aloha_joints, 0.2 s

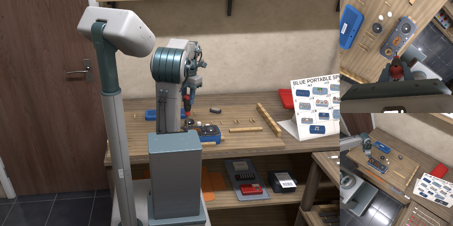R joints 2 -10 -17 115 -2 75 -150, 357 -115 260, -1 3 -100, -75 -66 -1, 31. Torso joints 412. Base. Camera -734 58 820, 87 -7 -49, -10 -99 -2
[0.038, -0.168, -0.302, 2.010, -0.030, 1.311, -2.615, 0.28, 0.412, 0.000, 0.000, 0.000]

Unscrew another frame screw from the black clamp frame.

[0.036, -0.171, -0.299, 2.018, -0.036, 1.301, -2.617, 0.00, 0.412, 0.000, 0.000, 0.000]
